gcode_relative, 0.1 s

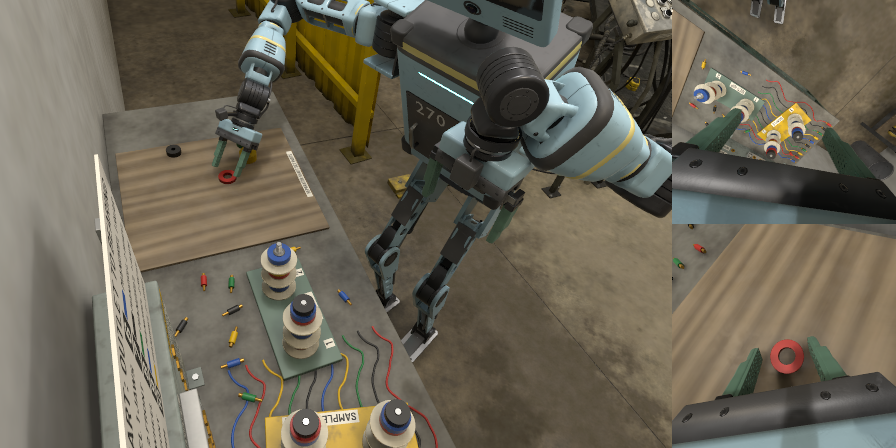R 487 -403 868, 62 19 -76, 29 -96 0, 62. L 506 268 1259, 0 0 -100, 0 100 0, 110. Base. Camera 1015 463 1755, -51 -44 -74, -72 69 9

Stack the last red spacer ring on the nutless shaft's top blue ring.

T1 G91 G1 X-0.4 Y0.3 Z-5.1
